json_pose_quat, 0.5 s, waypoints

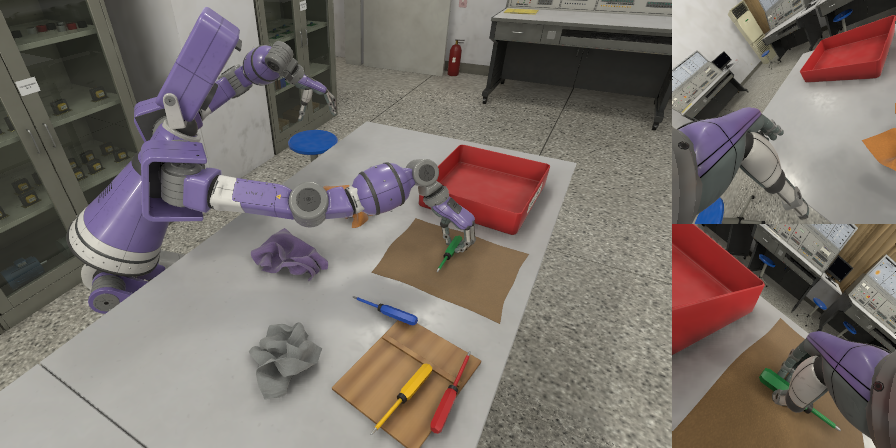R 733 -440 821, 0 0 -100, 65 -76 0, 17, tips 15 30 124, 20 62 125, 4 62 125, -12 60 122. L 551 139 1002, 0 0 -100, -100 0 0, 96, tips 15 12 123, 21 -106 124, 4 -106 125, -12 -107 122. Base. Camera 143 -1179 1543, 27 77 -59, 93 -35 -4
{"right": {"position": [0.733, -0.440, 0.821], "rotation": [0.003, 0.938, 0.347, 0.000], "gripper": 0.017, "thumb": [0.015, 0.030, 0.124], "index": [0.020, 0.062, 0.125], "middle": [0.004, 0.062, 0.125], "ring": [-0.012, 0.060, 0.122]}, "left": {"position": [0.551, 0.139, 1.002], "rotation": [0.000, 0.707, -0.707, 0.000], "gripper": 0.096, "thumb": [0.015, 0.012, 0.123], "index": [0.021, -0.106, 0.124], "middle": [0.004, -0.106, 0.125], "ring": [-0.012, -0.107, 0.122]}, "base": [0.000, 0.000, 0.000]}

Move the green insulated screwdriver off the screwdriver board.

{"right": {"gripper": 0.023, "thumb": [0.015, 0.026, 0.124], "index": [0.021, 0.065, 0.125], "middle": [0.004, 0.065, 0.125], "ring": [-0.012, 0.063, 0.122]}}
